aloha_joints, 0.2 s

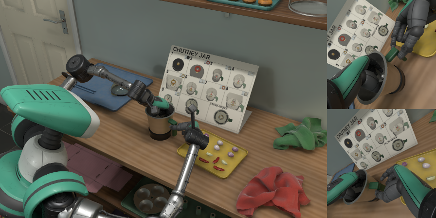R joints 104 45 -57 90 110 -61 57, 637 -36 93, -35 84 -41, 93 25 -28, 20, tips 15 22 124, 15 71 125, 7 43 74, -10 40 66, -21 39 59. L joints 151 27 -101 100 83 -88 74, 607 52 69, 0 13 -99, -99 -10 -1, 16, tips 15 -25 124, 15 -68 126, 6 -44 74, -10 -40 66, -21 -39 60. Torso joints 37. Base. Camera 160 -889 878, 36 73 -58, 90 -44 0
[2.643, 0.477, -1.762, 1.743, 1.444, -1.530, 1.283, 0.16, 0.015, -0.025, 0.124, 0.015, -0.068, 0.126, 0.006, -0.044, 0.074, -0.010, -0.040, 0.066, -0.021, -0.039, 0.060, 1.817, 0.780, -0.990, 1.579, 1.927, -1.063, 0.993, 0.20, 0.015, 0.022, 0.124, 0.015, 0.071, 0.125, 0.007, 0.043, 0.074, -0.010, 0.040, 0.066, -0.021, 0.039, 0.059, 0.037, 0.000, 0.000, 0.000]

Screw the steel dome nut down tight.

[2.648, 0.324, -1.797, 1.593, 1.495, -1.743, 1.591, 0.16, 0.015, -0.025, 0.124, 0.015, -0.068, 0.126, 0.006, -0.044, 0.074, -0.010, -0.040, 0.066, -0.021, -0.039, 0.059, 1.816, 0.780, -0.990, 1.578, 1.927, -1.062, 0.991, 0.21, 0.015, 0.022, 0.124, 0.015, 0.071, 0.125, 0.007, 0.043, 0.073, -0.010, 0.040, 0.066, -0.021, 0.039, 0.059, 0.037, 0.000, 0.000, 0.000]
